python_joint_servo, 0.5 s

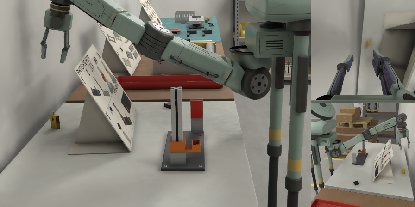R joints -24 115 72 50 86 106 60, 873 -47 264, 23 -3 -97, -97 0 -23, 53. Torso joints 596. Base. Camera 523 1598 583, 1 -96 -29, -100 0 -4
arm.servo_j([-0.420, 2.005, 1.263, 0.881, 1.506, 1.856, 1.040])
arm.gripper.move(0.053)
torso.move(0.596)
base.move(0.000, 0.000, 0.000)

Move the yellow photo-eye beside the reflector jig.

arm.servo_j([-0.308, 1.951, 1.338, 0.720, 1.529, 1.893, 1.490])
